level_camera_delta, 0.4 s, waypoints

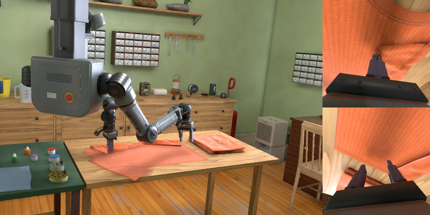R 202 606 1978, 15 98 8, -91 10 41, 60. L -262 651 1842, 7 99 16, -55 -9 83, 3. Base. Camera 692, 1 20 98, 100 -7 0

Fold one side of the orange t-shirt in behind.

R489506525505531496494 L500500500500500500498 B500500500
